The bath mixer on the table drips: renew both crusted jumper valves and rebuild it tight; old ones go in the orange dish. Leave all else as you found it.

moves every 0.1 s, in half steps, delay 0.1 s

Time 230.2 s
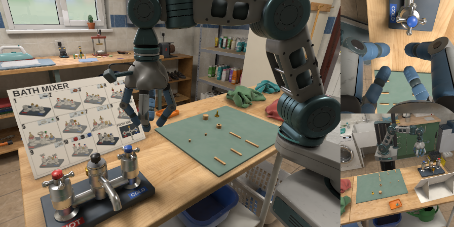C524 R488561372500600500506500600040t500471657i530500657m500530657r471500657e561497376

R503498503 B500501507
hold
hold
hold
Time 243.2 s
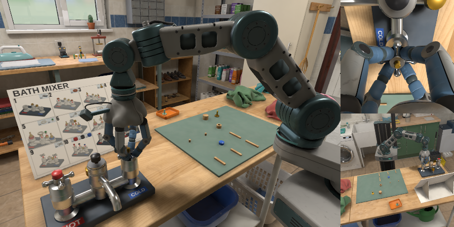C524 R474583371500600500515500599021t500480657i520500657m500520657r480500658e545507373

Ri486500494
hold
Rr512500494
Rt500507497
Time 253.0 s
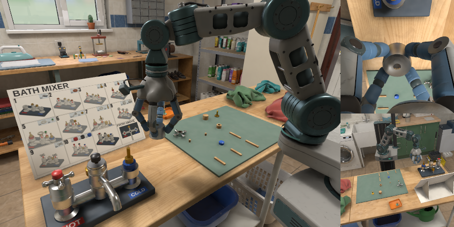C524 R498575392499600500515500599043t500469656i530500657m500531657r468500657e569495384

R604530587
R604528587
R604530587
R603538586
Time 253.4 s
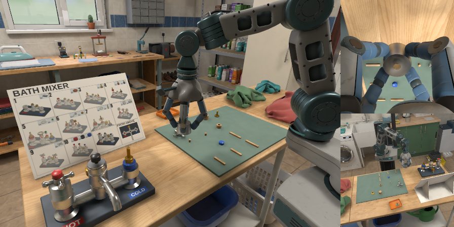C524 R520581410499600500515500599043t500469656i530500657m500531657r468500657e586492391

R595548579
R572570559
R545590537
R520592517
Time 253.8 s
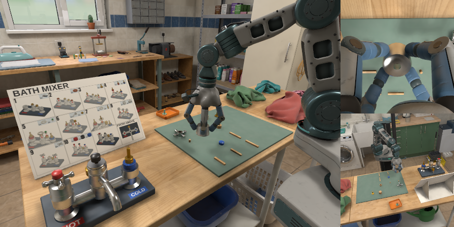C524 R535593422499600500515500599043t500469656i530500657m500531657r468500657e593492396

R508580506
R503560500
R500540500
R499520498e495510507
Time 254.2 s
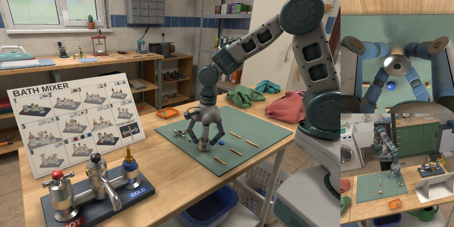C524 R536608423500600500515500599043t500469656i530500657m500531657r468500657e586495400

hold
hold
hold
hold
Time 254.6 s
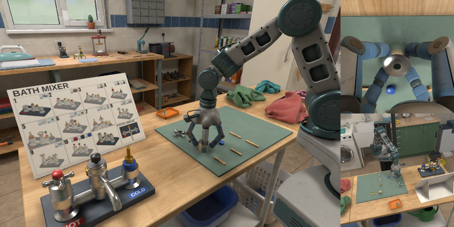C524 R536610423500600500515500599043t500469656i530500657m500531657r468500657e586497401

R500500500500502500500t500505499i491500497m500491497r509500497
Rt500501500i499500500m500501500r499500500
R500500500500504500500t500498500i502500500m500502500r498500500
R500496500t500496500i504500500m500504500r496500500
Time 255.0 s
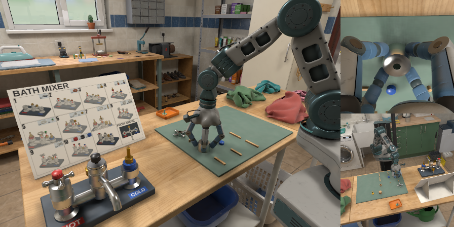C524 R536610423500600500516500599045t500469657i531500657m500533657r467500657e586497401

R501480502t500495500i505500500m500504500r496500500
R500456500
R493426495i504500500
R481404484500504500500t500498500i503500500m500502500
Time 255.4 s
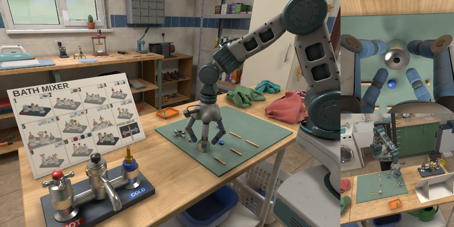C524 R536601423499600500517500598054t500463657i536500658m500537657r463500657e590494399

R459404464500514500500r499500500
R433416444499524498500
R410436427499534498500
R398452416499540498500
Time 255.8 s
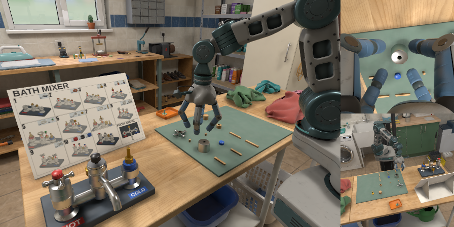C524 R526585415499600500529500596057t500462657i538500658m500538657r462500657e591491394

R393460410500542500500
R393462410502544499500
R396462410500544500500
R397464412500542500500
